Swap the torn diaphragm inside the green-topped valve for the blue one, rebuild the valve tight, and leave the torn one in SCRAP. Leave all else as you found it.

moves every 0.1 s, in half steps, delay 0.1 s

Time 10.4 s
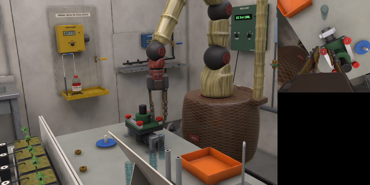C513 R517593546500600500400500507034e570441583

R500498502502628500500
R500498502502630502500
R500498502500630502500
R503496504500630500500
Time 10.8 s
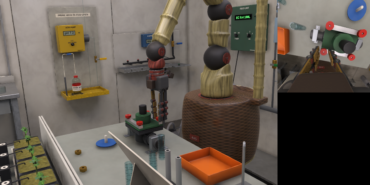C513 R517593546500600501443500582034e569441582

R503496504500630500500
R502498502500630500500
R500498502500628502500
R500498502500628500500
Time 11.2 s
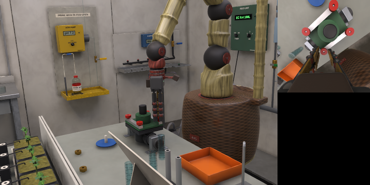C513 R517593546500600500529500596034e570441583

R502496502500620500487
R502496502500580500500
R500496502500534500500
hold
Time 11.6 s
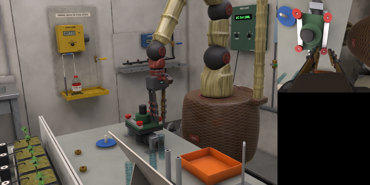C513 R517593546500600500583500556034e570441583

hold
hold
hold
hold
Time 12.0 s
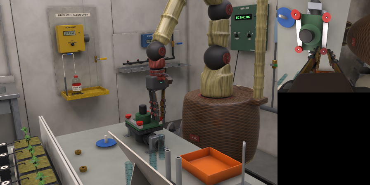C513 R517593546500600500583500555025e570441583

R498498502500492502494
R498498502500450500500
R498498502498404500500
R498498502498376500500
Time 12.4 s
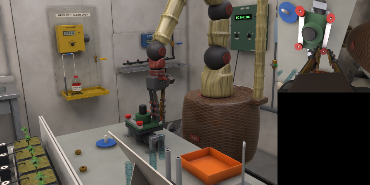C513 R517593546500600500570499572025e570441582

R498498502498370500500
R498498500498368500500
R498498500498368500500
R498498498498368500500
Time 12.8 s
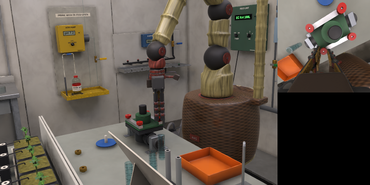C513 R517593546500600501489499599025e570441583

R498498498498370498500
R498498498498370498500
R498498498498368498500
R500498498498368500500
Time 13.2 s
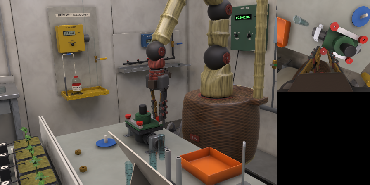C513 R517593546500600501415500553025e569441582

R500496498498368500500
R500496498498370498500
R502496498498370498500
R502496498498368498500
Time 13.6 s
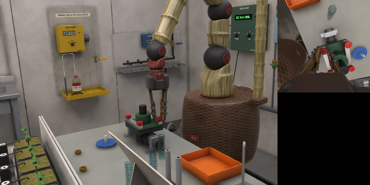C513 R517593546500600501406500467025e570441582

R502496498498368498500
R502496498498368498500
R502496498498370498500
R504496499498368498500
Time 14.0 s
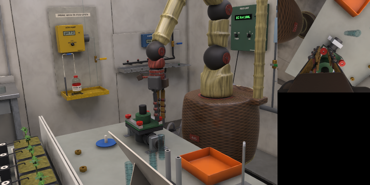C513 R517593546500600501467501406025e570441582

R504496499498376500510e493498497
R502496500498418500509
hold
hold
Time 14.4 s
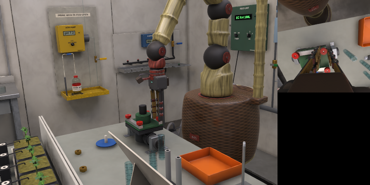C513 R517593546500600501535501406026e569441582

R502498502
hold
hold
hold
R500496502500548500500
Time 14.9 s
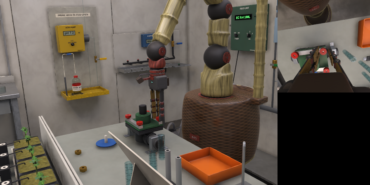C513 R517593545500600500535500406034e569441582

R500496502500598500500
R500496502500626500500
R499498504500630500500
R499498504500630500500
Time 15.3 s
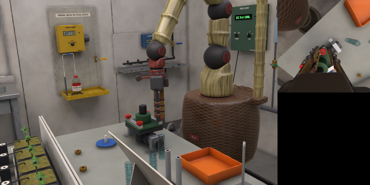C513 R517593545500600500472500404034e569441582

R501498504502630500500
R500498502502628502500
R500496502502628502500
R501496504500630500500
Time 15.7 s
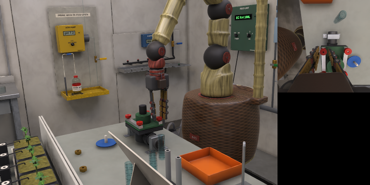C513 R517593546500600500407500462034e569441582

R501496504500630500500
R501498504500630500500
R501498504500628502500
R501498504500630500500
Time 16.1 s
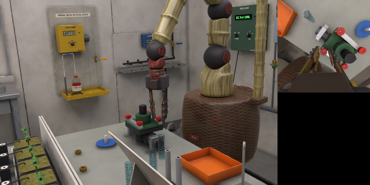C513 R517593546500600500413500549034e569441582

R501496504500630500500
R500496502500630500500
R500498502502628500500
R502498502502628500500
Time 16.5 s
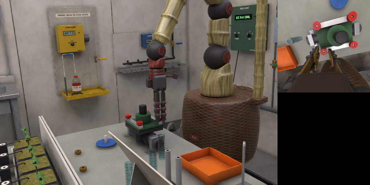C513 R517593546500600500484500599034e570441583

R502498502500630500500
R503496504500630502500
R503496504500622502487
R500496502500580500500
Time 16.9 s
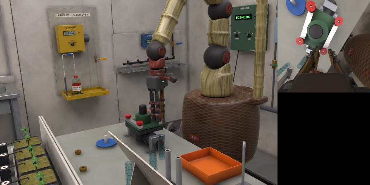C513 R517593546500600500567500574034e570441583

R500498502
hold
hold
hold
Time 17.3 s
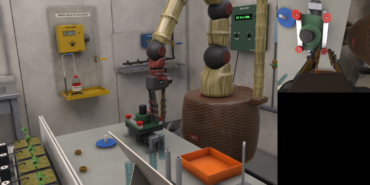C513 R517593546500600500583500556028e569441583

hold
hold
R500496502500500500493
R500496502500500500504
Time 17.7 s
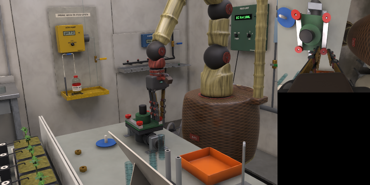C513 R517593546500600500583500556025e569441583

R500496502500492500500
R500496502500450500500
R498496502500404500500
R498496502498378500500
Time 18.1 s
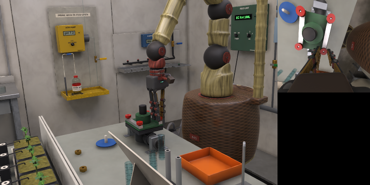C513 R517593546500600500569500572025e569441582

R498496502498372500500
R498496502498370500500
R498496500500370500500
R498496500498372500500
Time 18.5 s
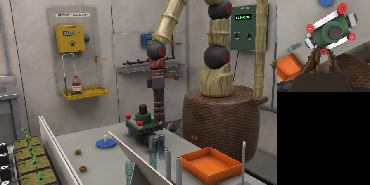C513 R517593546500600500488500599025e570441583

R498496500498372498500
R498496500498370498500
R500496500498370500500
R500496500498370500500
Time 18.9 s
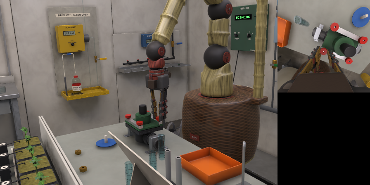C513 R517593546500600500415500552025e569441582

R500496500498370500500
R500496500498370500500
R500496500498372498500
R502496500500372498500
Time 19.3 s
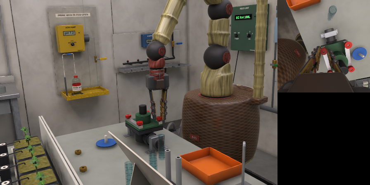C513 R517593546500600500406500466025e570441583

R502496500500370500500
R502496500498370500500
R502496500498370498500
R502496502498370498500
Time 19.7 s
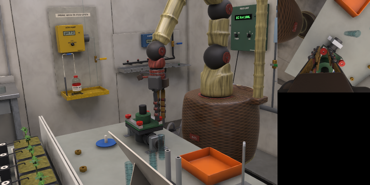C513 R517593546500600500468500405025e570441582

R502496502498378500510
R502496502498420500509
hold
hold
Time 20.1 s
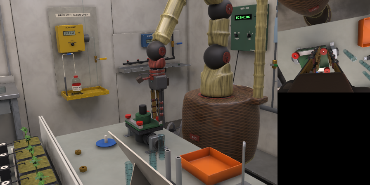C513 R517593546500600500535500406025e570441583

R500496502500500500500
hold
R500498502
hold
hold
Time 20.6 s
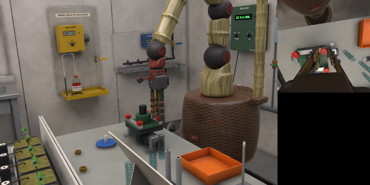C513 R517593546500600500536500407034e570441582

hold
R500496502500550500500
R500496502500600500500
R500498502500628500500
R501498504500628502500
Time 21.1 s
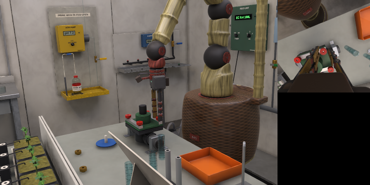C513 R517592546500600500515500401034e570441583

R499498504500630502500
R501496504500630502500
R500496502500630500500
R500496502500628500500
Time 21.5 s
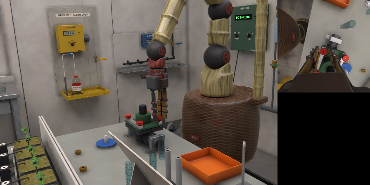C513 R517593546500600500425500434034e570441583

R498498502500628500500
R501498504500630500500
R501498504500630500500
R501496504502630500500
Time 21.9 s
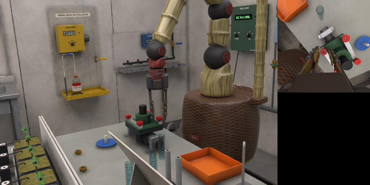C513 R517593546500600500402500518034e570441583

R501496504502628500500
R500498502500628500500
R502498502500630502500
R503498504500630500500
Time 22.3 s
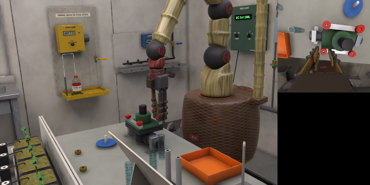C513 R517593546500600500452500588034e570441583

R503496504500630500500
R501496504500630500500
R500496502502628502500
R500498502500620500487
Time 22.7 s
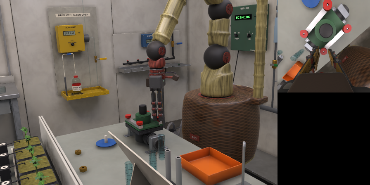C513 R517593546500600500529500596034e570441583

R502498502500580500500
R500498502500534500500
hold
hold
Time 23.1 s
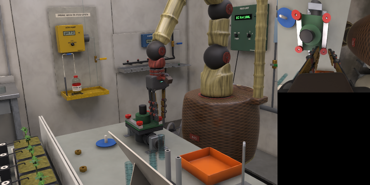C513 R517593546500600500583500556033e570441583

hold
hold
hold
R500496502500492500493
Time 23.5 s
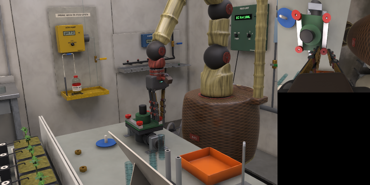C513 R517593546500600500583500556026e570441583

R500496502498450500504
R500496502498404500500
R500496502498378500500
R500496502500372500500
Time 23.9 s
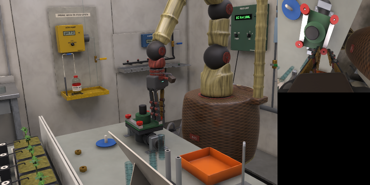C513 R517593546500600500561500579025e570441583

R500496502500370498500
R498496502498370498500
R498496502498370498500
R498496502498370500500
